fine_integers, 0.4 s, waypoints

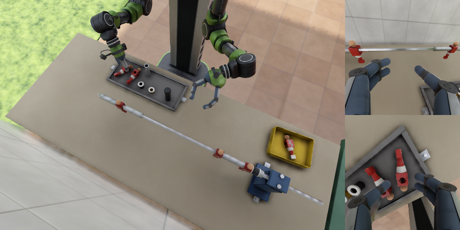R 428 -142 59, 0 0 -100, -49 -87 -1, 51, tips 0 -34 145, 12 34 147, -12 33 147. L 497 312 179, 92 -19 -34, -20 -98 0, 51, tips 0 35 145, 12 -34 147, -12 -34 147. Base. Camera 838 361 889, -31 -16 -94, -45 89 -1
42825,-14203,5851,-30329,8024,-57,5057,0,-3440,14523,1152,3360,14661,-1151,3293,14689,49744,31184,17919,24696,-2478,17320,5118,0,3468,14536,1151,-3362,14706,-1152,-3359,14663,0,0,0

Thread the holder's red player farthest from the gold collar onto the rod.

42747,-14225,3138,-30488,7481,-13,3415,0,-2601,14526,1151,2520,14666,-1151,2346,14694,49821,31117,17926,24731,-2453,17297,5173,0,3475,14524,1151,-3431,14696,-1151,-3357,14653,-5,-15,-6
